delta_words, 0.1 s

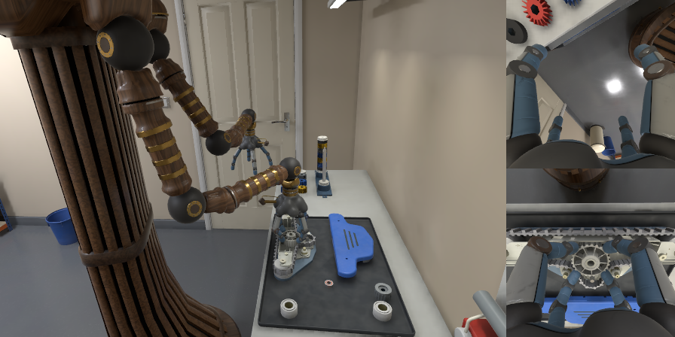R 107 706 1054, -1 100 0, 80 1 60, 70, tips 0 -44 178, 45 0 178, 0 45 178, -45 0 178. L -47 632 1652, 0 100 0, 17 0 -99, 195, tips 0 110 179, 110 0 179, 0 -110 179, -110 0 179. Base. Camera 775, -2 37 93, 100 6 0

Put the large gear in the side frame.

R right 1 up 1 tipaway 0 close 14t500507498i489500497m500489497r511500497 L right 0 tipaway 0 B500500500
